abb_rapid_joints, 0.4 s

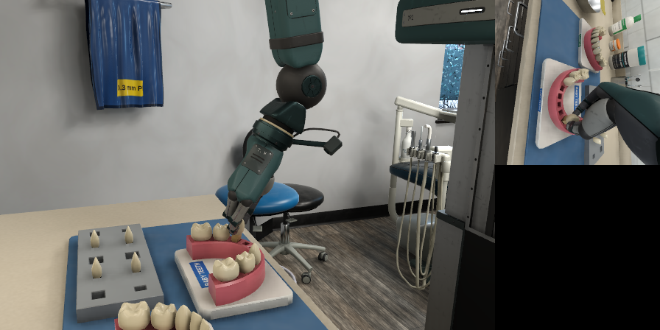R joints 0 66 124 -41 -51, 454 -16 986, 9 -47 -88, 74 62 -25, 4, tips 15 34 124, 15 62 125, 6 45 62. Torso joints 971. Base. Camera 660 630 1248, -31 -92 -24, -95 32 1
MoveAbsJ [0.0,65.7,124.1,-40.8,-50.7], vmax, fine, tool0;
g_MoveTo 4.0;
Set_thumb [15.1,34.3,123.9];
Set_index [15.4,61.9,125.0];
Set_middle [6.2,44.7,62.3];
Set_torso [971.0];
Set_base [0.0,0.0,0.0];

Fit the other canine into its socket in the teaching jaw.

MoveAbsJ [0.0,66.2,123.7,-41.0,-50.8], vmax, fine, tool0;
g_MoveTo 0.0;
Set_thumb [16.0,44.1,120.9];
Set_index [17.3,51.9,122.0];
Set_middle [6.1,44.8,62.2];
Set_base [0.1,0.0,0.0];
